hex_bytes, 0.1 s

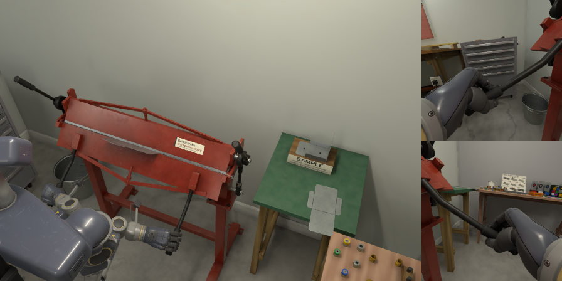R -125 1282 789, 65 70 29, 73 -47 -50, 3, tips 12 31 125, 21 52 124, 5 47 124, -12 50 120, -28 63 109. L -672 1280 1025, -23 70 67, 87 46 -19, 5, tips 11 -28 125, 20 -52 126, 5 -45 123, -12 -49 120, -27 -64 109. Base. Camera 1945, 0 69 72, 100 0 0

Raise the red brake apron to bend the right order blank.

80F88575B787798769FFF8008008008008008008008008008008008008008008008197847588647A1880FF98008008008008008008008008008008008008008008007FC800800
